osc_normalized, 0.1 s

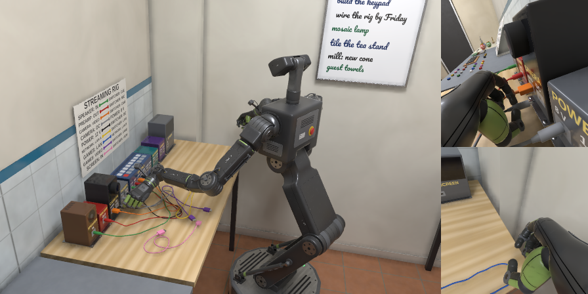R 470 -207 957, 13 45 -88, 95 -31 -2, 11, tips 17 29 106, 17 65 108, 6 44 74, -10 41 66, -21 39 59. L 413 679 836, 20 53 -82, 44 -80 -41, 1, tips 19 -34 106, 20 -55 108, 7 -45 62, -10 -43 55, -22 -42 50. Base. Camera -831 1526 1826, 58 -70 -42, -76 -65 4

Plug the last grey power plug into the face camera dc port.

[0.000, 0.000, 0.000, 0.000, 0.000, 0.000, 0.76, 0.000, 0.000, 0.000, 0.000, 0.000, 0.000, 0.000, 0.000, 0.000, 0.000, 0.000, 0.000, 0.000, 0.000, 0.000, 0.019, 0.005, -0.002, 0.000, 0.000, 0.000, 1.00, 0.000, 0.000, 0.000, 0.000, 0.000, 0.000, 0.000, 0.000, 0.000, 0.000, 0.000, 0.000, 0.000, 0.000, 0.000, 0.000, 0.000, 0.000]
